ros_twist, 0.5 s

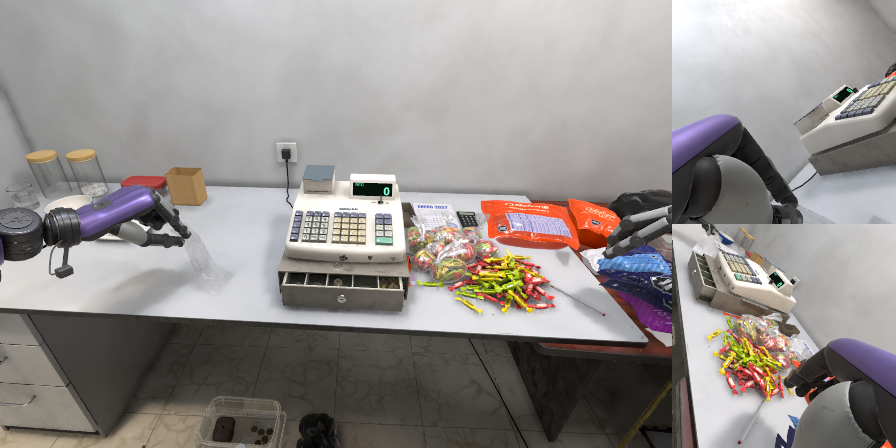R 831 -678 163, 12 13 -98, 70 70 17, 168, tips 26 -19 216, 37 182 218, 7 183 219, -22 184 213, -49 181 180. L 943 493 142, 49 -38 -78, -61 49 -62, 0, tips 26 -68 218, 29 -93 221, 11 -79 109, -18 -75 98, -39 -73 89. Camera 158 7 681, 85 6 -52, 7 -100 0

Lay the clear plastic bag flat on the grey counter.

right_twist: {linear: {x: 0.000, y: 0.000, z: 0.000}, angular: {x: 0.00, y: 0.00, z: 0.00}}
right_gripper: {position: 0.168}
right_thumb: {thumb_x: 0.000, thumb_y: 0.000, thumb_z: 0.000}
right_index: {index_x: 0.000, index_y: 0.000, index_z: 0.000}
right_middle: {middle_x: 0.000, middle_y: 0.000, middle_z: 0.000}
right_ring: {ring_x: 0.000, ring_y: 0.000, ring_z: 0.000}
right_little: {little_x: 0.000, little_y: 0.000, little_z: 0.000}
left_twist: {linear: {x: -0.039, y: 0.107, z: -0.115}, angular: {x: 0.00, y: 0.00, z: 0.00}}
left_gripper: {position: 0.000}
left_thumb: {thumb_x: 0.000, thumb_y: 0.000, thumb_z: 0.000}
left_index: {index_x: 0.000, index_y: 0.000, index_z: 0.000}
left_middle: {middle_x: 0.000, middle_y: 0.000, middle_z: 0.000}
left_ring: {ring_x: 0.000, ring_y: 0.000, ring_z: 0.000}
left_little: {little_x: 0.000, little_y: 0.000, little_z: 0.000}
